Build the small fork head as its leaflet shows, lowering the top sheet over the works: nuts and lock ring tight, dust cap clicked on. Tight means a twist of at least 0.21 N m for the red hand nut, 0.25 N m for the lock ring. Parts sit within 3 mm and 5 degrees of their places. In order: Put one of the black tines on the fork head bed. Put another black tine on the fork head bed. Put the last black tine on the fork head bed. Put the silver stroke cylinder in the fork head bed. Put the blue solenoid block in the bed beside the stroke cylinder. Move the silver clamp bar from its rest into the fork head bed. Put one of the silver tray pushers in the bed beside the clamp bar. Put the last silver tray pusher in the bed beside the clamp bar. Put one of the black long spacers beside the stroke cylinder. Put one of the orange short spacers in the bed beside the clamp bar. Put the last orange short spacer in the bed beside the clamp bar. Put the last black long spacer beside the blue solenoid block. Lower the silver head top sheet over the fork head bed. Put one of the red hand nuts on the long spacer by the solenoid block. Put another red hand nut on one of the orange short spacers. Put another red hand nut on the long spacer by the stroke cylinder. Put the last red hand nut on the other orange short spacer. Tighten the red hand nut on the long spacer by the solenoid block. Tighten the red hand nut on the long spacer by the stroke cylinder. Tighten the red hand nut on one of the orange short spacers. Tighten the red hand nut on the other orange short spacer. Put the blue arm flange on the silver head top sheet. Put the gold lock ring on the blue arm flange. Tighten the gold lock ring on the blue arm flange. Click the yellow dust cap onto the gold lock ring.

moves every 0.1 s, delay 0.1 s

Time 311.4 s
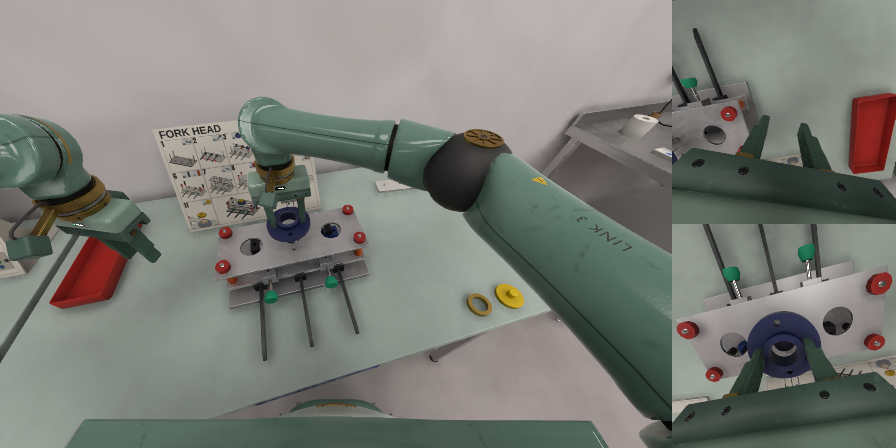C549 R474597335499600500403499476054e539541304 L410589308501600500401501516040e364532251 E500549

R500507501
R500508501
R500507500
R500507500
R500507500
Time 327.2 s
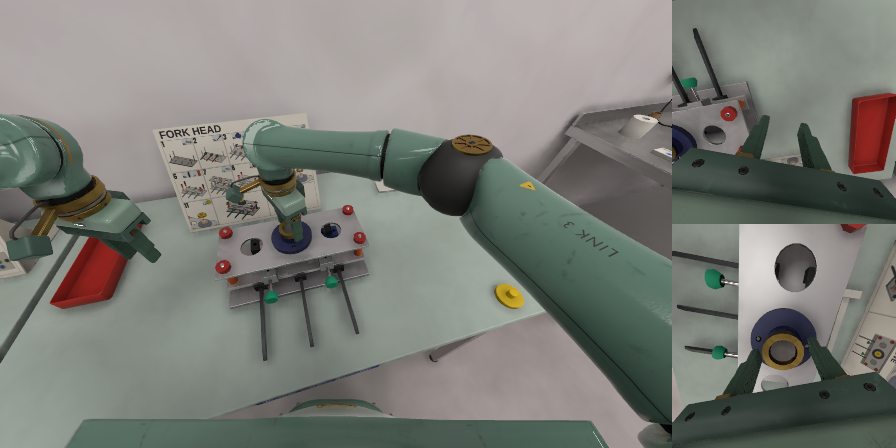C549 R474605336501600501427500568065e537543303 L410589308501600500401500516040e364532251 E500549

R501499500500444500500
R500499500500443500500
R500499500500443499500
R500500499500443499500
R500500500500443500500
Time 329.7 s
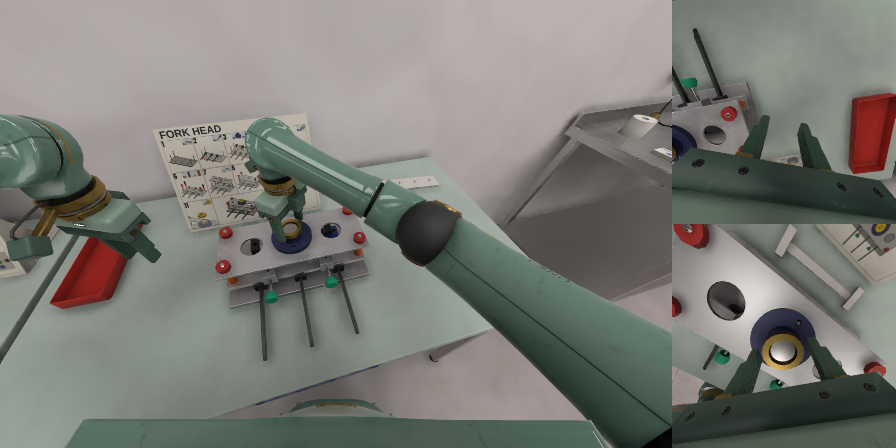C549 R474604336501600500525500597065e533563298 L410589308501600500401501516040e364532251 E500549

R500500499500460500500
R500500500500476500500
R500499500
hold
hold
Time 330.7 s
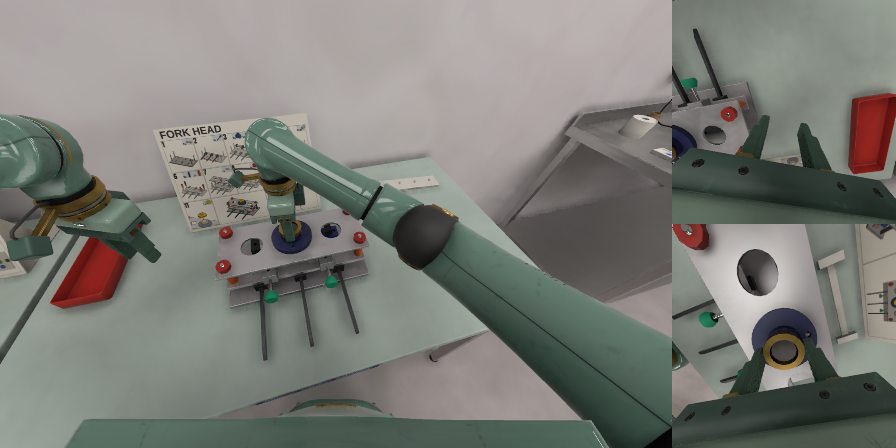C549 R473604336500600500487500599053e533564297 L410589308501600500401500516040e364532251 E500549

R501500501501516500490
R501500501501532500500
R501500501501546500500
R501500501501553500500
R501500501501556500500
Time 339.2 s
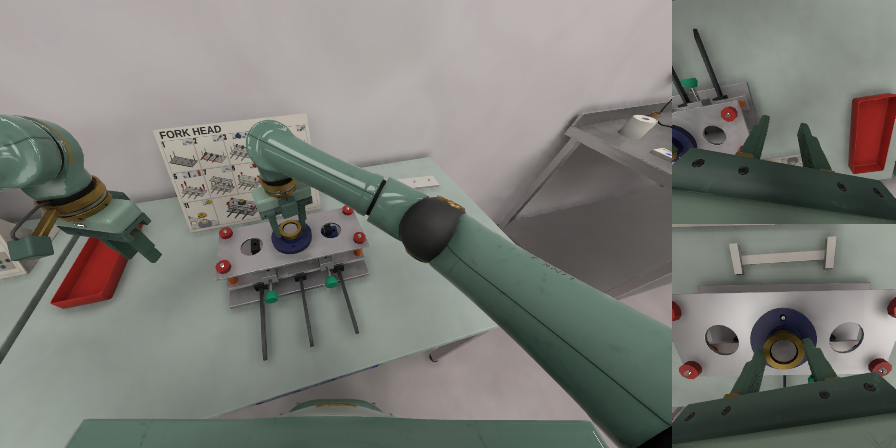C549 R473605336500600500597500526052e535561299 L410589308500600500401500516040e364532252 E500549

R500500502501558499500
R500500502501558499500
R501500502501557499500
R501500502501557499500
R501500502501557500500
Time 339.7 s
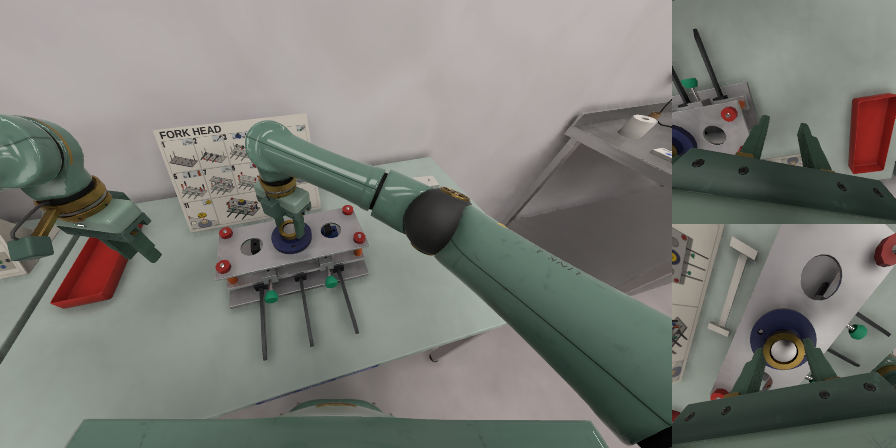C549 R473605336500600500571500429052e536558300 L410589308501600500401500516040e364532252 E500549

R501500502501558500500
R501500502501558500500
R501500501501558500500
R501500501501558500500
R501500501501557500500
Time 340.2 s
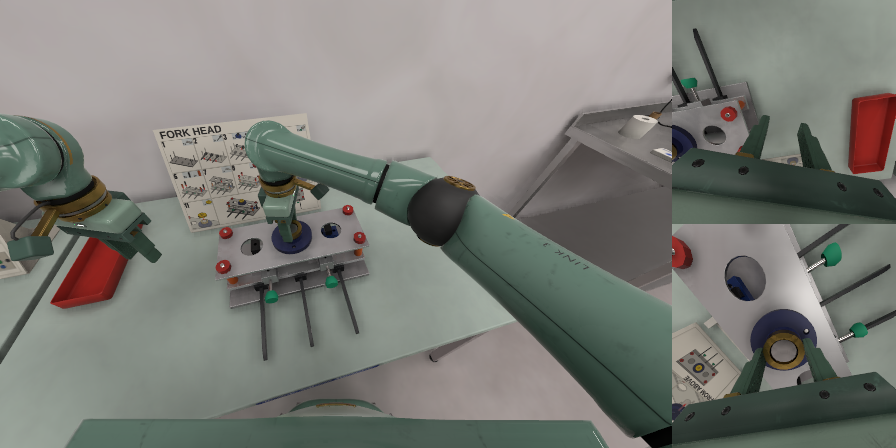C549 R474605336500600500474500403052e537554302 L410590308501600500401501516040e364532251 E500549

R501500501501557500500
R501500501501557500500
R501500501501558500500
R501500501501557500500
R501500501501557500500
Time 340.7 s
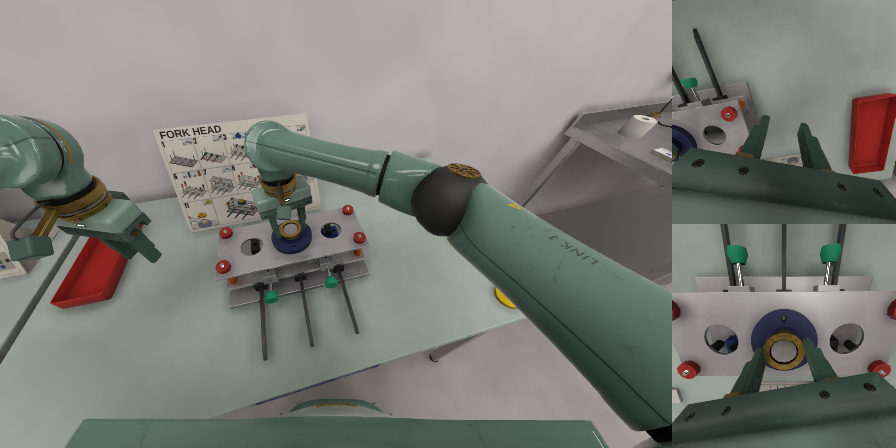C549 R474605336500600500407500464052e537551302 L410589308501600500401500516040e364532251 E500549

R501500500501557500500e502488502
R501500500501557500500
R500500500501556500500
R500500500501555500500
R500500500501549500500
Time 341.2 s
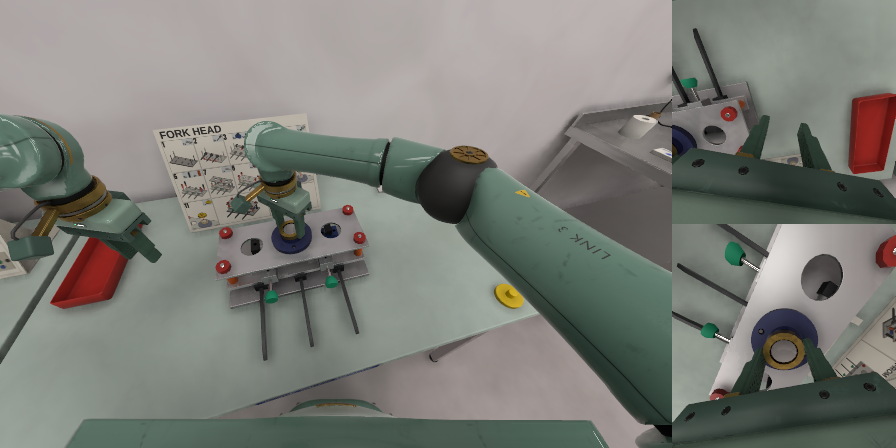C549 R474605336500600500428500570052e537544303 L410589308501600500401500516040e364532251 E500549

R500500500501540500500
R500500500501524500500
hold
hold
hold
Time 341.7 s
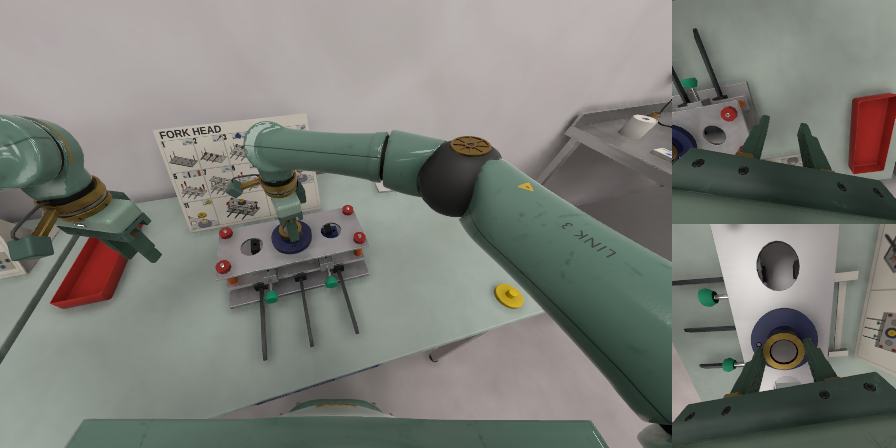C549 R474605336500600500460500592052e537542303 L410589308501600500401500516040e364532251 E500549

R500500501501500500514
R500500501501500500513
hold
R500499499
R501499499500493500500
R501499499500480500500
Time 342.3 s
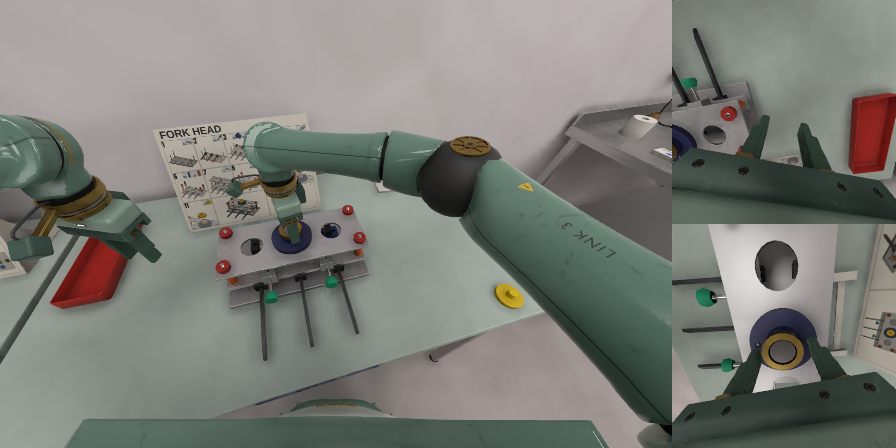C549 R474605336501600501459499591065e537542303 L410589308501600500401501516040e364532251 E500549

R500500500500465500500
R500500500500453500500
R500500500500447499500
R501499500500445499500
R500500499499445500500
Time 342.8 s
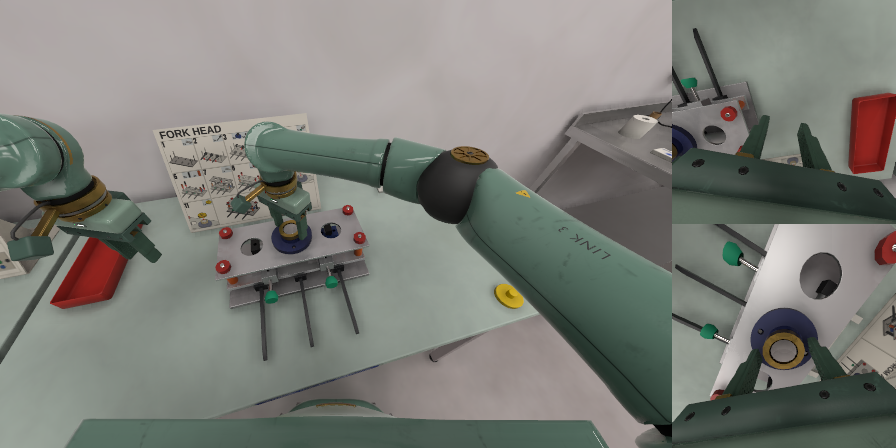C549 R474605336501600501407500538065e538547303 L410589308501600500401501516040e364532251 E500549

R500500500500445500500
R500500500500444499500
R500499500500444499500
R500500499500444500500
R500500499500445500500
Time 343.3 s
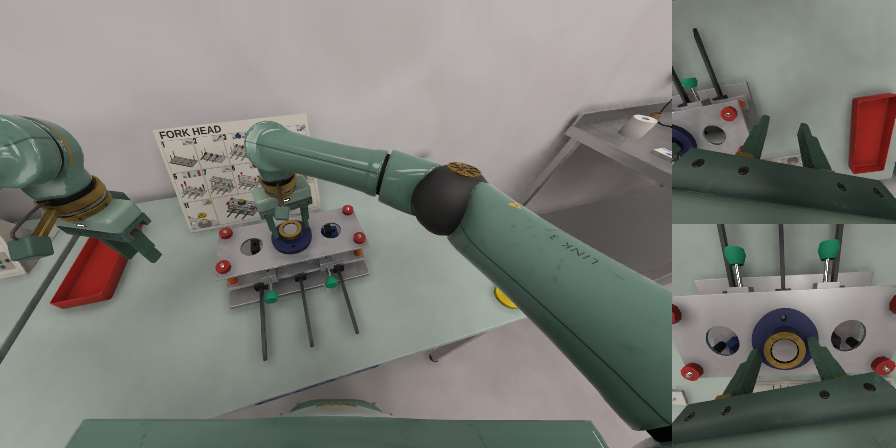C549 R474605336500600501420501440065e537552302 L410590308501600500401501516040e364532251 E500549

R501500500500445499500
R500499500500445499500
R499499499500449500500
R500500499500458500500
R500500499500472500500
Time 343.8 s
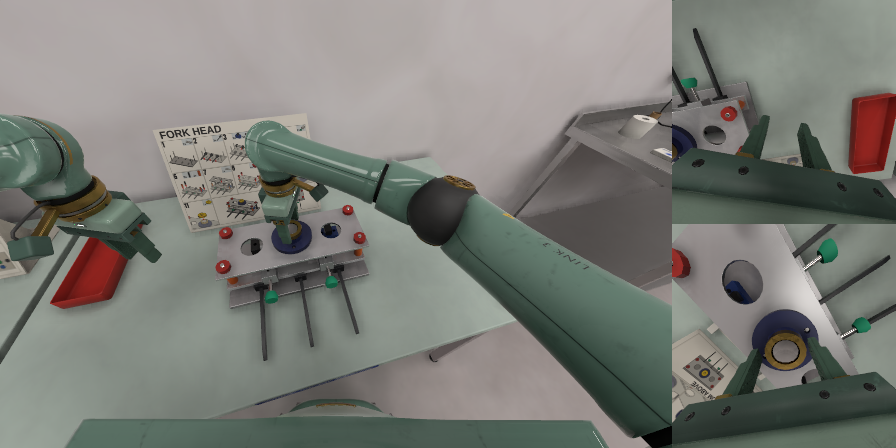C549 R474605336500600500504500400065e537556301 L410590308501600500401501516040e364532251 E500549

R500500500500487500500
hold
hold
hold
R500499499500500500460
R500499499500500500460
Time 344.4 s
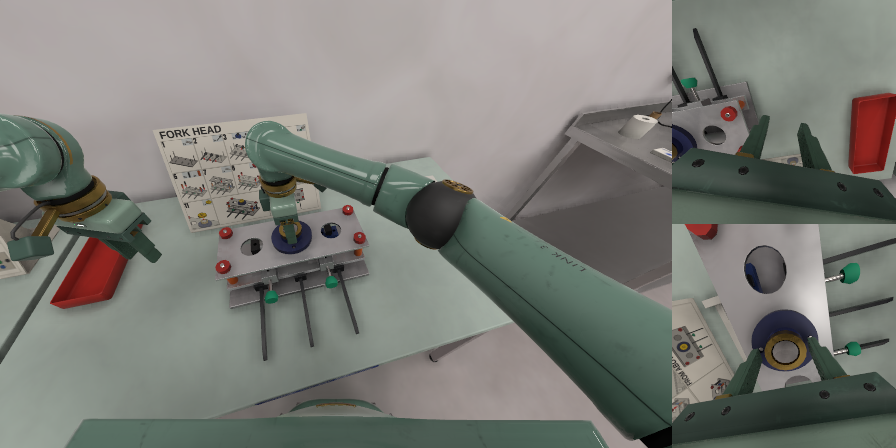C549 R474606336500600500522500402065e536556301 L410589308501600500401501516040e364532251 E500549

R500499500500500500460
R501499501501501500490
R501499501501510500490
R501499501501525500490
R501499501501540500500
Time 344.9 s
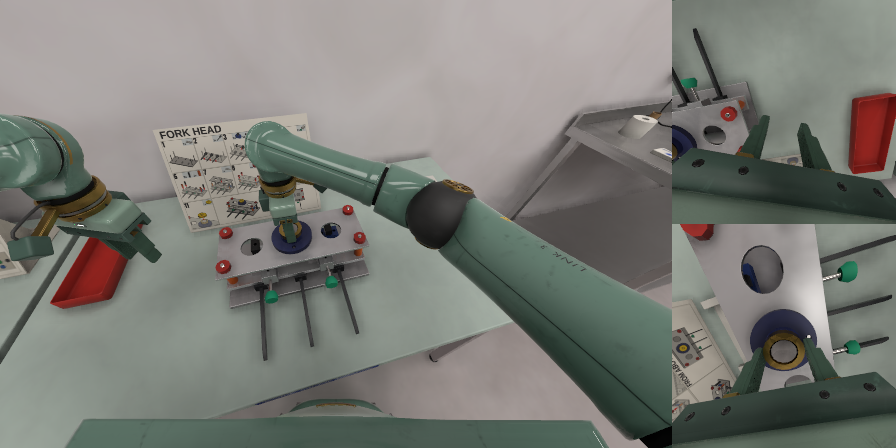C549 R474606336500600500512500401053e536555301 L410590308501600500401501516040e364532251 E500549

R501499501501550500500
R501499501501555500500
R501499501501557500500
R501499501501557500500
R501499501501558500500
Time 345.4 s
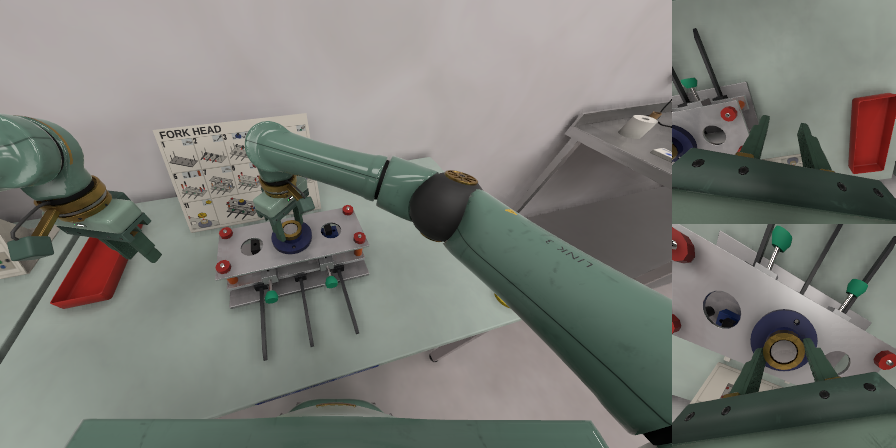C549 R474606336500600500427500431053e537552302 L410589308501600500401501516040e364532251 E500549

R501499501501554500500
R501499501501547500500
R501499501501534499500
R501499500501517499500
hold
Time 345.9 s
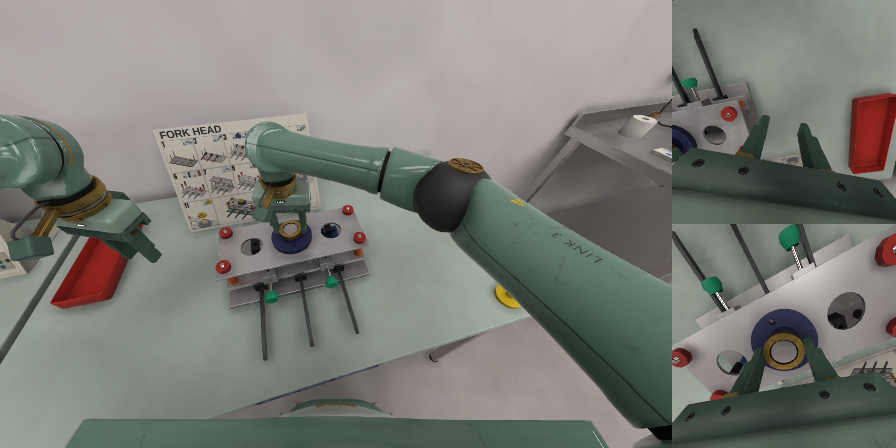C549 R474606336500600500400500505053e538549303 L410589308501600500401500516040e364532251 E500549

hold
hold
R501499500500515500500
R501499500500529500500e498491502
R501499500500535500500
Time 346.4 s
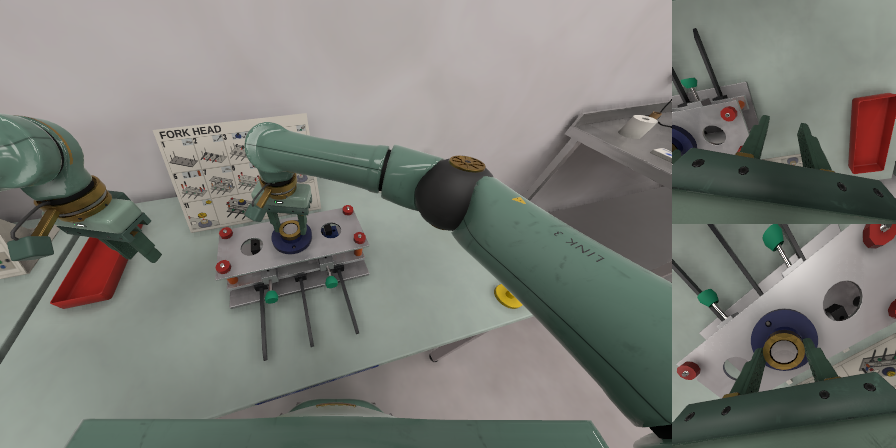C549 R474606336500600501403500526053e538547303 L410589308501600500401500516040e364532251 E500549

R500499500500533500500
R500499500500521500500
R500499500500509500500
hold
hold
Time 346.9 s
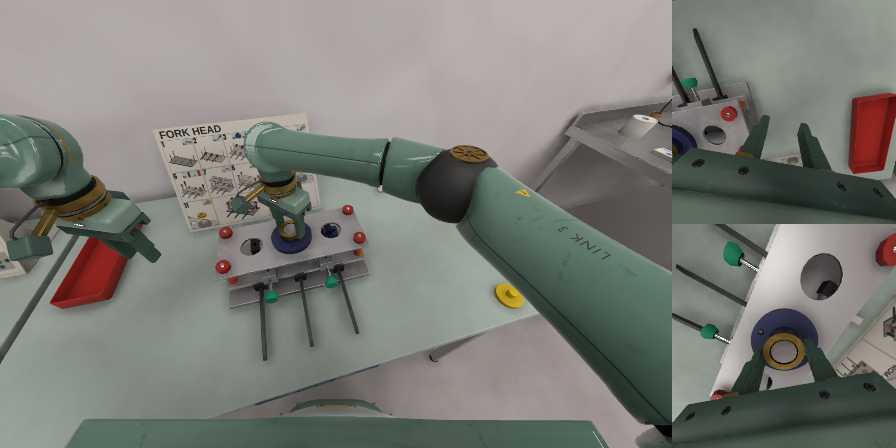C549 R474606336500600500417500555053e538545303 L410589308501600500401500516040e364532251 E500549

R500499500500514500500
R500499500500529500500
R500499500500535500500
R500499500501533500500
R500499500501521500500
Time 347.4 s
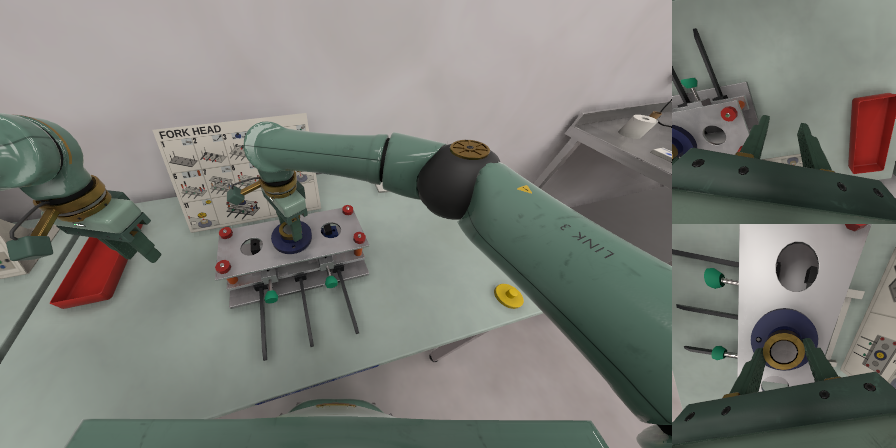C549 R474606336501600500449500586053e537543303 L410589308501600500401500516040e364532251 E500549

hold
hold
hold
R500499501500500500514
R500499501500500500511
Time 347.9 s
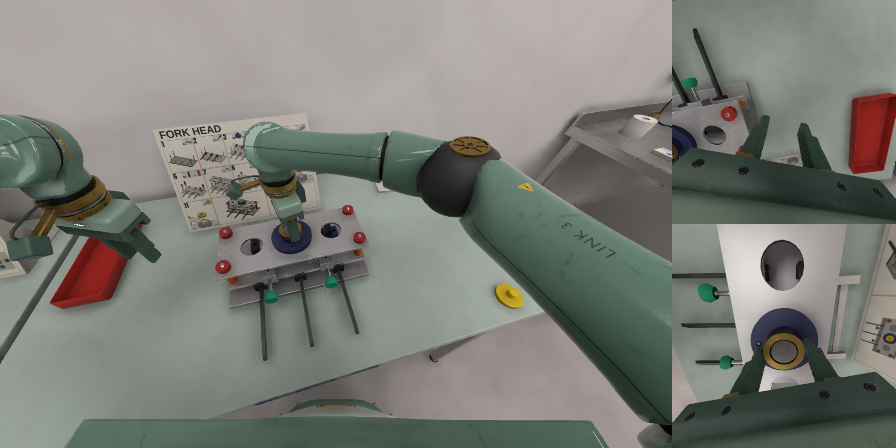C549 R474605336501600500455500589067e537542303 L410589308501600500401500516040e364532251 E500549

R500500500
hold
R501500499501491500500
R500500499500475500500
R500499499500460500500
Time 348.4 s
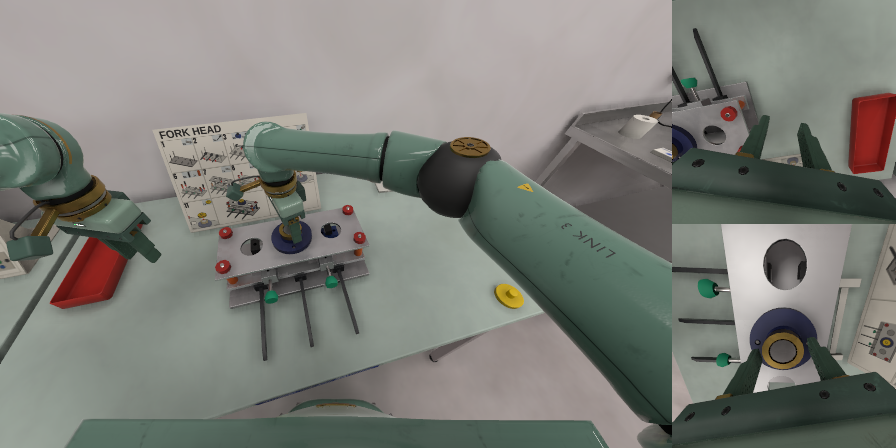C549 R474606336501600501441500581064e537543303 L410589308501600500401501516040e364532251 E500549

R500499500500450500500
R501500500500446500500
R501500500500444499500
R500499499500444499500
R500499499499443500500
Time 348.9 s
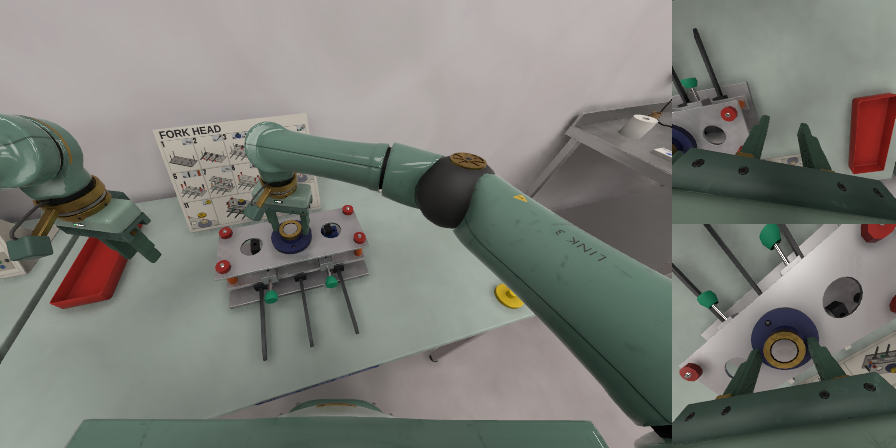C549 R474605336501600501400501496064e538548303 L410589308501600500401501516040e364532251 E500549

R500500500499443500500
R500500500500444499500
R500500499501444499500
R500499499500444500500
R500499500500443500500
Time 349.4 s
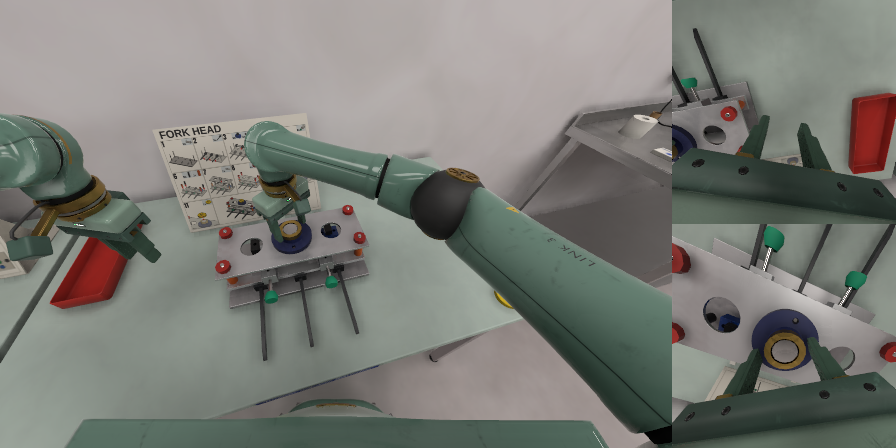C549 R474605336500600501453501412064e537553302 L410589308501600500401501516040e364532251 E500549

R500500500500444500500
R500500499500447499500
R500500499500454499500
R500500500500467500500
R500500500500484500500
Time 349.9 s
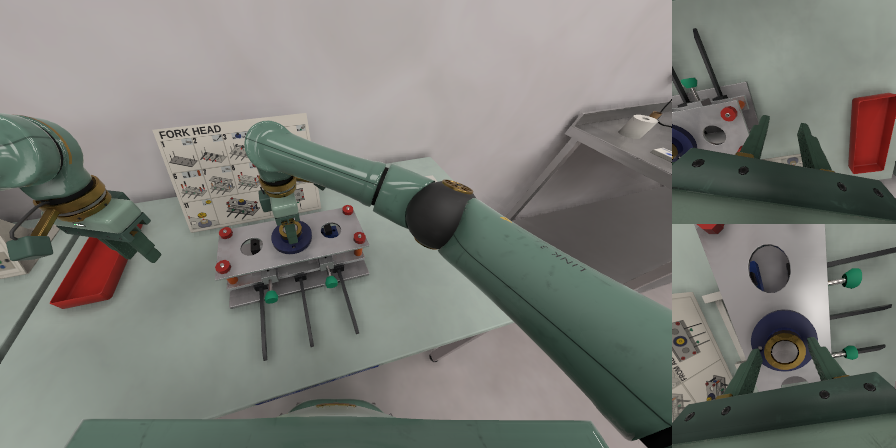C549 R474606336500600500538500407064e536556301 L410589308501600500401501516040e364532251 E500549

hold
hold
hold
R501499500500501500460
R501499500500500500460
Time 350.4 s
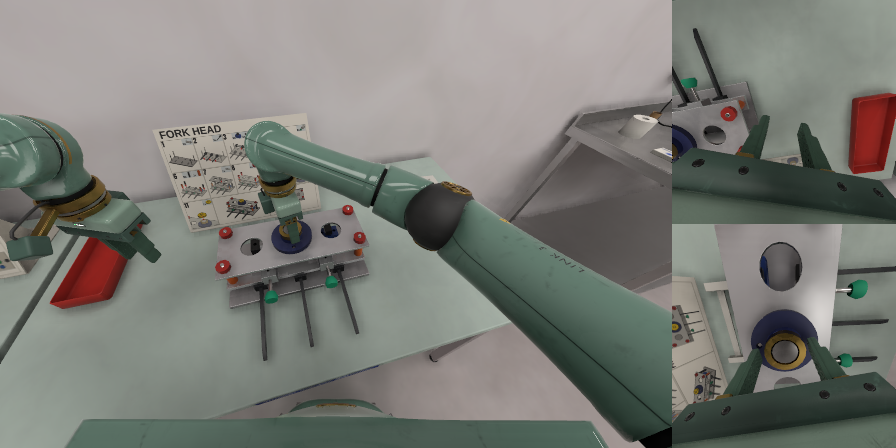C549 R474605336501600500541500409063e536557301 L410589308501600500401501516040e364532251 E500549

R501499501501500500460
R501499501501500500490
R501499501501509500490
R501499501501525500490
R501499501501528500500
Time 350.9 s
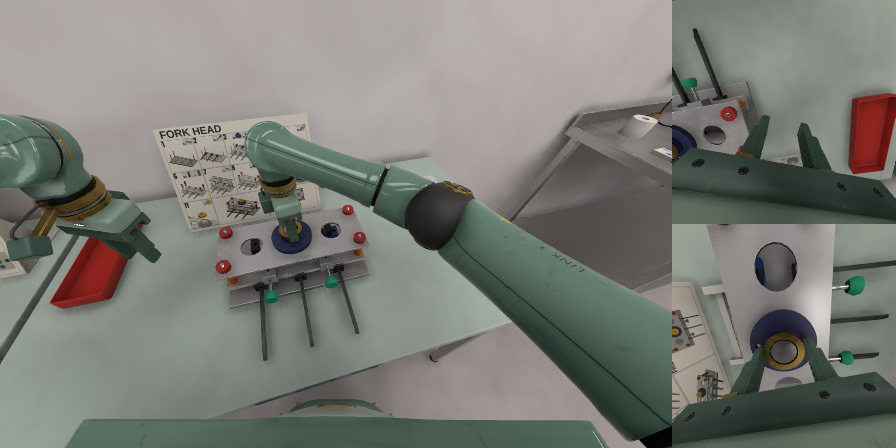C549 R474606336501600500526500403053e536556301 L410589308501600500401501516040e364532251 E500549

R501499501501516500500
hold
hold
hold
hold
R501499501501515500500
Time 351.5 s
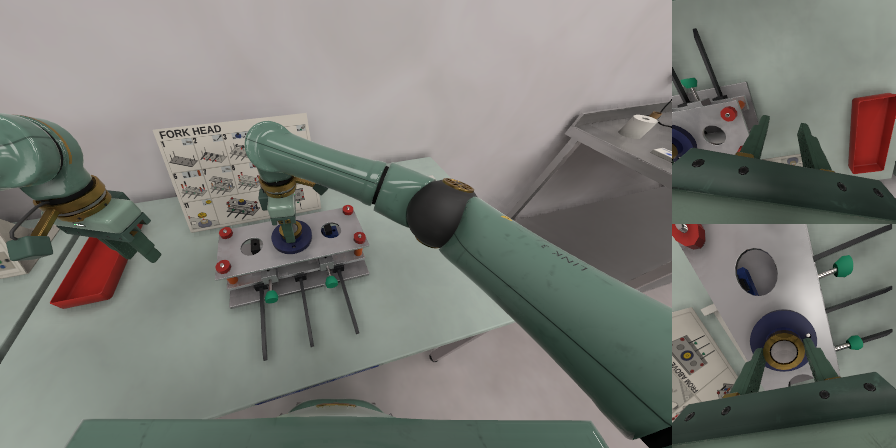C549 R474606336501600500513500401053e536556301 L410589308501600500401501516040e364532251 E500549

R501499501501529500500
R501499501501535500500
R501499501501534500500
R501499501501522500500
hold
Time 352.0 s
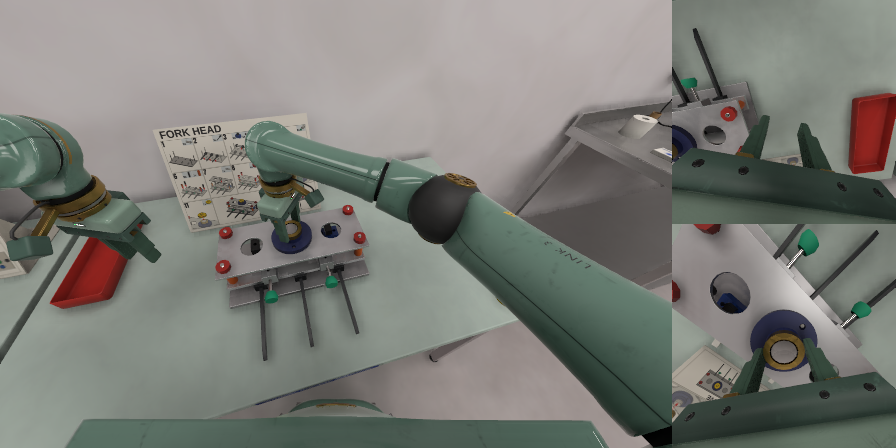C549 R474606336500600500462500407053e537554302 L410589308501600500401501516040e364532251 E500549

hold
hold
R501499501501515500500
R501499501501529500500
R501499501501535500500
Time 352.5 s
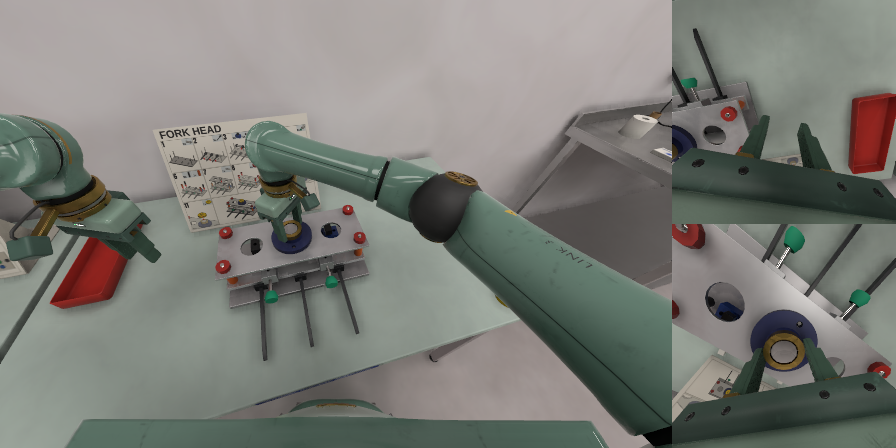C549 R474606336500600500444500417053e537553302 L410589308501600500401501516040e364532251 E500549

R501499501501534500500
R501499501501522500500
hold
hold
hold
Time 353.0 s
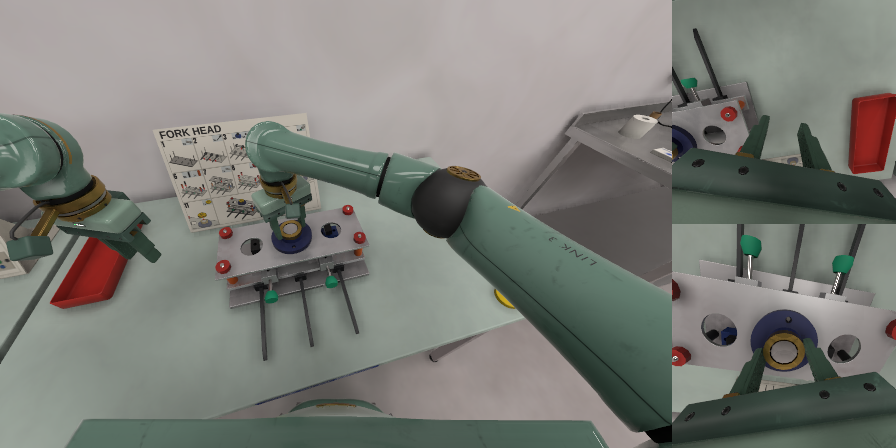C549 R474606336500600500420500440053e537552302 L410589308501600500401501516040e364532251 E500549

R501499501501515499500
R501499501501529499500
R501499501501535499500
R501499501501534499500
R501499501501521499500
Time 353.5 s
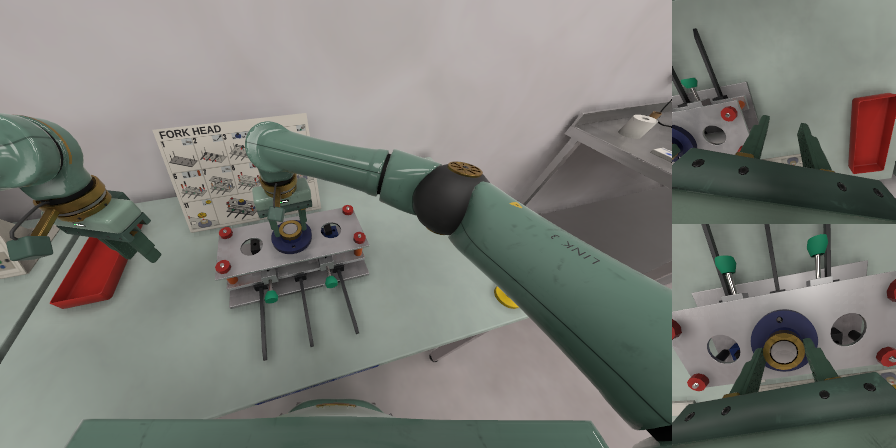C549 R474606336500600500403500475053e538550302 L410589308501600500401500516040e364532251 E500549

R501499501501508499500
hold
hold
R501499501501515499500
R501499501501529499500
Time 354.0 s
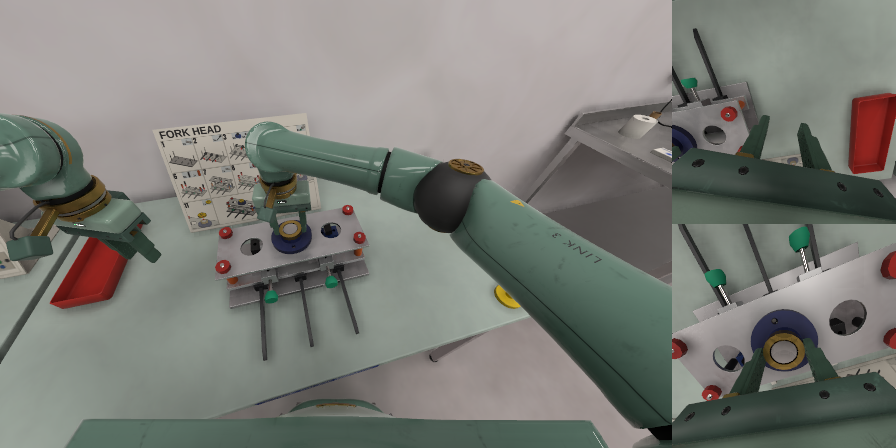C549 R474606336500600500400500496053e538549303 L410589308501600500401500516040e364532251 E500549

R501499501501535499500
R501499501501534499500
R501499501500522499500
hold
hold
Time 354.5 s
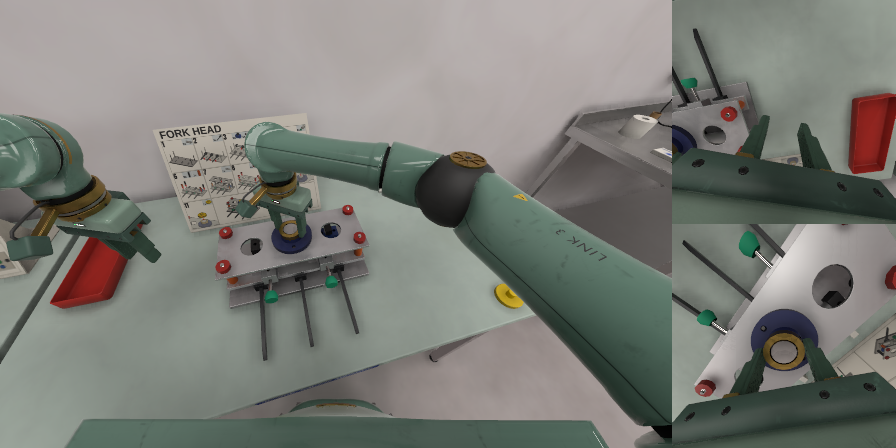C549 R474606336500600500408500539053e538547303 L410589308501600500401500516040e364532251 E500549

R501498501500515500500
R501498501501529500500
R500498501501535500500
R500498501501534500500
R500498501500522500500
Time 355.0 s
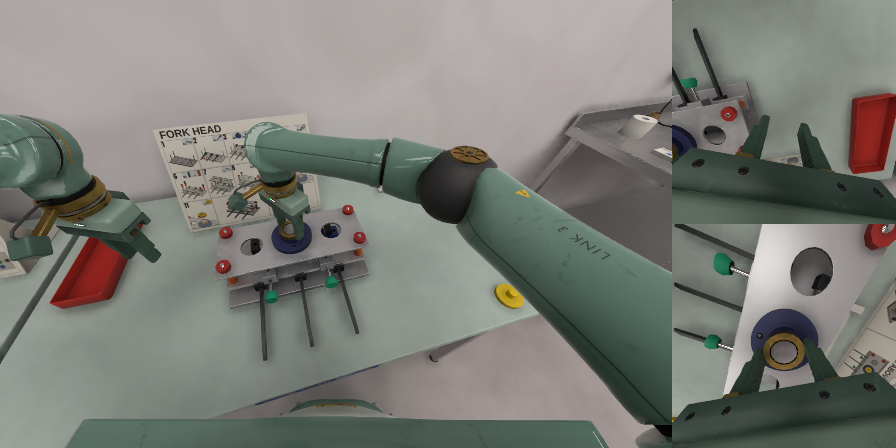C549 R474606336500600500434500575053e537545303 L410589308501600500401500516040e364532251 E500549

hold
hold
R501499501501500500514
R501499501501498500511
R500500499500485500500
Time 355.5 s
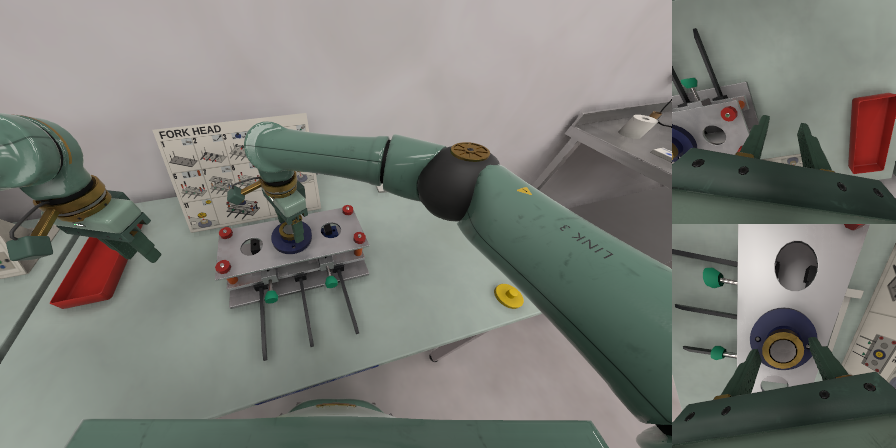C549 R474606336500600501439499579064e538544303 L410589308501600500401501516040e364532251 E500549

R500500499499470500500
R500500500500456499500
R500499500500448499500
R500499499500444500500
R500499499500444500500
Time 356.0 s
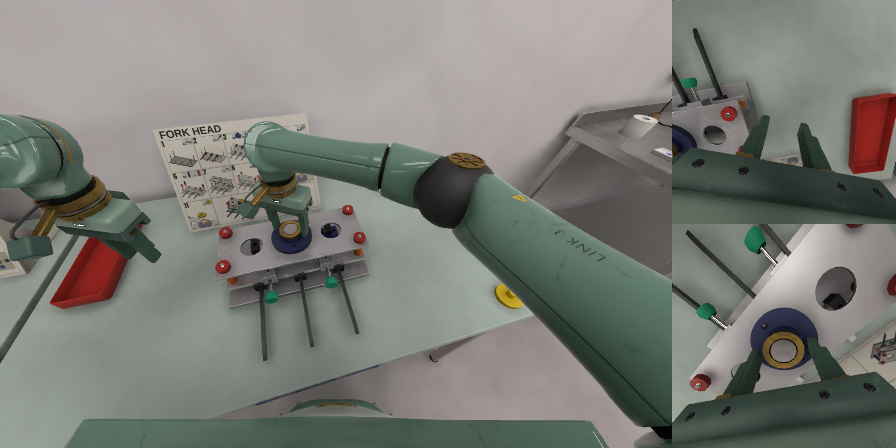C549 R474605336500600501401500511064e538548303 L410589308501600500401501516040e364532251 E500549

R501500500500444499500
R500500500500443499500
R500500500500443500500
R500499499500443500500
R500499499500444499500
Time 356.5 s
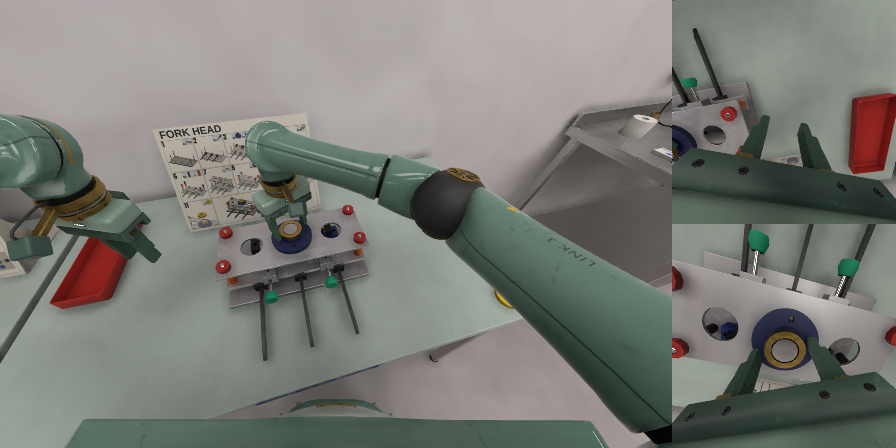C549 R474605336500600501432500426064e537552302 L410589308501600500401501516040e364532251 E500549

R500499499500444499500
R500500500500444499500
R500500500500445500500
R500500499500451500500
R500500499500460500500
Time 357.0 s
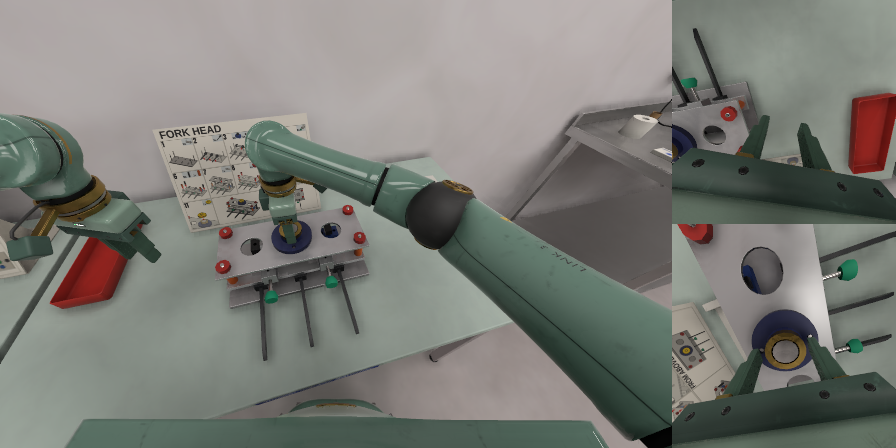C549 R474605336500600501535500406064e536557301 L410589308501600500401501516040e364532251 E500549

R500499500500478500500
R500499500500492500500
hold
hold
R501500500500501500460
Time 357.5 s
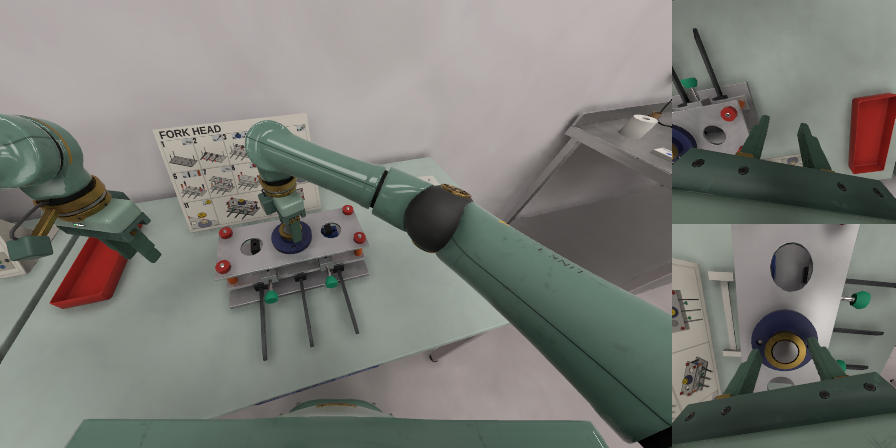C549 R473605336500600500553500415064e536557300 L410589308501600500401501516040e364532251 E500549

R501500500500501500460
R500500499500500500460
R500500501501500500490
R500500501501503500490
R500500501501517500490
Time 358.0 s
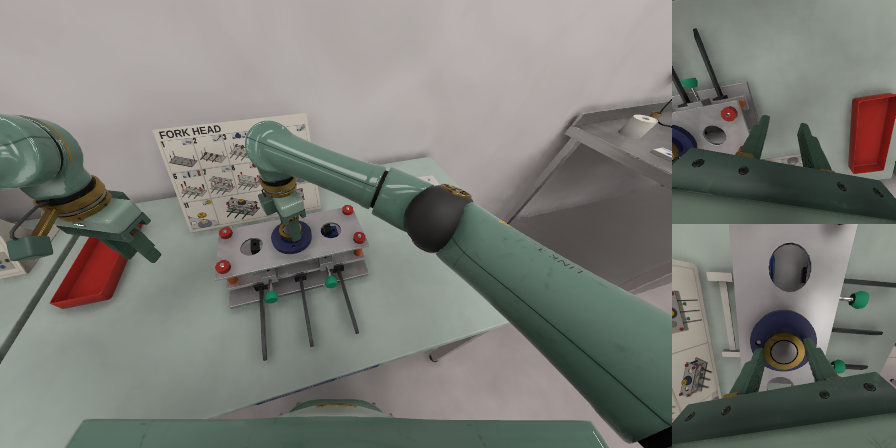C549 R474605336500600500552500414053e536557300 L410589308501600500401500516040e364532251 E500549

R500500501501529500500
R500500501501523500500
hold
hold
hold
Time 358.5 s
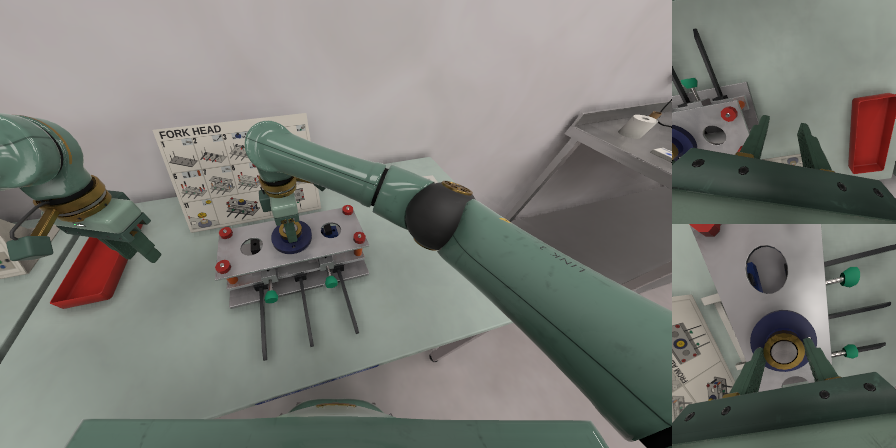C549 R474605336501600500526500403053e536556301 L410589308501600500401500516040e364532251 E500549

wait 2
R500500501501515500500
R500500501501530500500
R500500501501536500500
R500500501501534500500
R500500501501523501500
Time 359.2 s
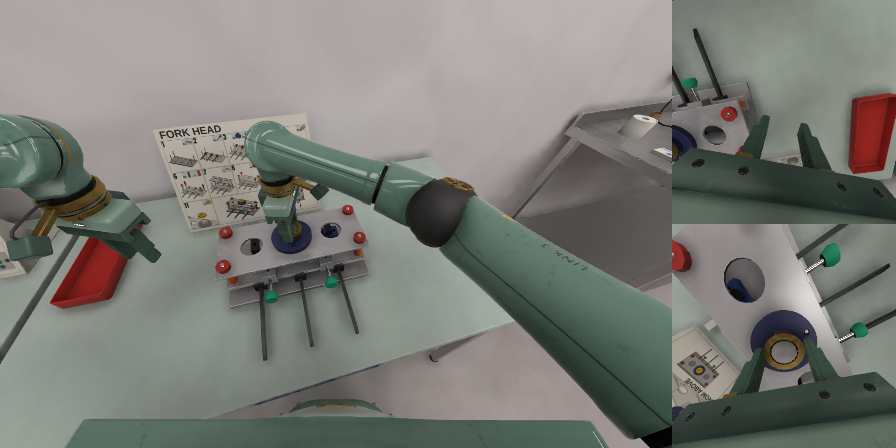C549 R474605336501600500488500401054e536555301 L410589308501600500401500516040e364532251 E500549

hold
hold
hold
R500499501501515499500
R501499501501530500500
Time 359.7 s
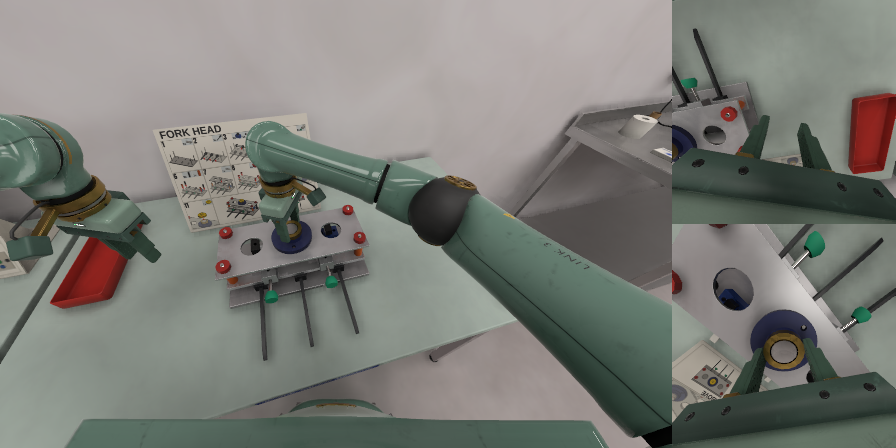C549 R474605336501600500467500406053e537554301 L410589308501600500401500516040e364532251 E500549

R500499501501536500500
R501499501501536500500
R500499501501525500500
hold
hold
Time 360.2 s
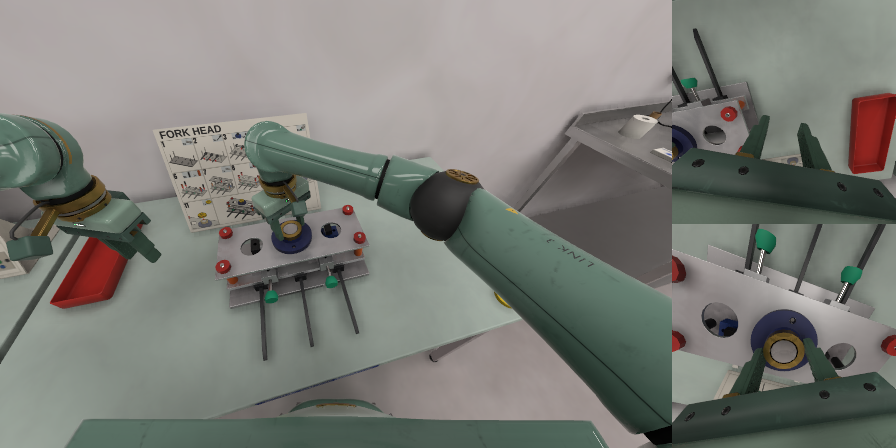C549 R474605336500600500429501429053e537553302 L410589308501600500401501516040e364532251 E500549

hold
R501499501500508500500e501495501
R501499501500515500500
R501500501501512500500
hold
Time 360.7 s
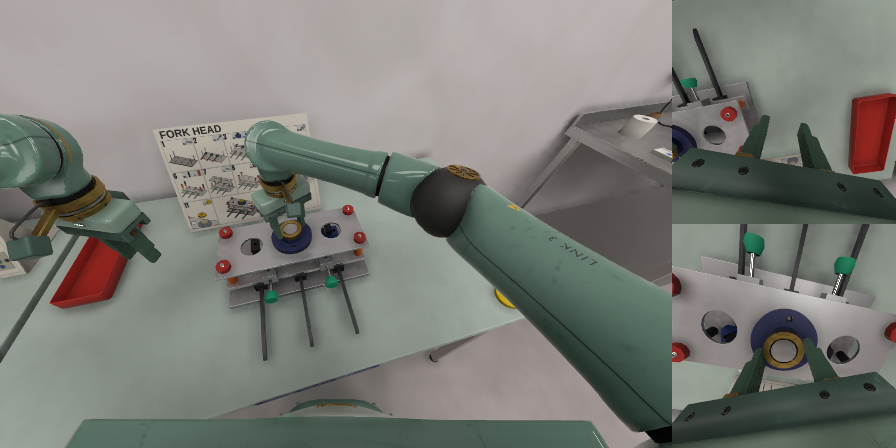C549 R474605336500600500421500438052e537551302 L410589308501600500401501516040e364532251 E500549

hold
R501500500500503499515
R501500500500503499513
hold
hold
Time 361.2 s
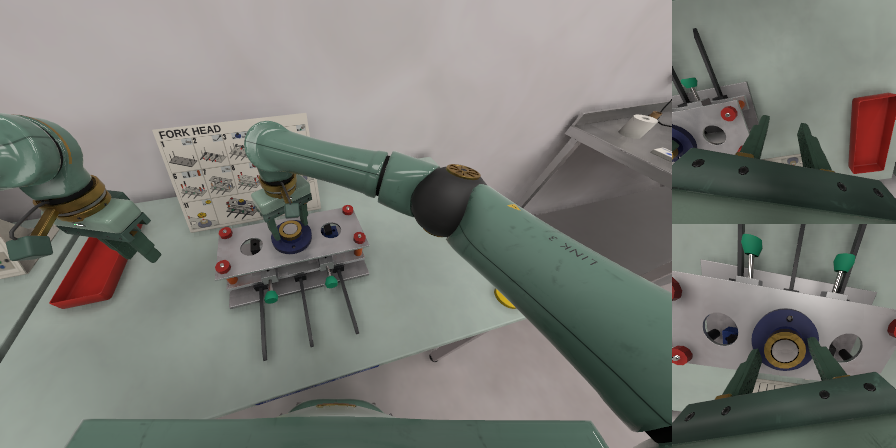C549 R474605336501600500420501440065e537551302 L410589308501600500401500516040e364532251 E500549

R501497499
R506487499
R514479497
R531485494500503500500
R548497491500504500500
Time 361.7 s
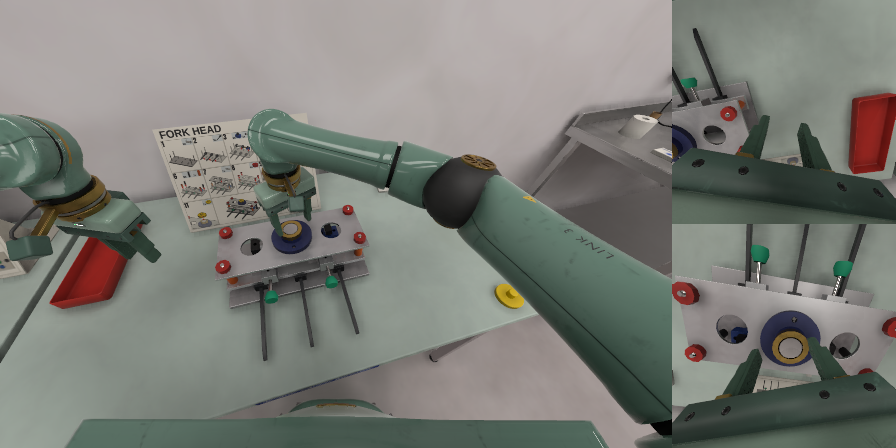C549 R478600335501600501419501441065e541548303 L410589308501600500401501516040e364532251 E500549

R557506489500504500500
R558509488499505500473
R556510488499505500500
R556510488499505500500
R557511488499505500500
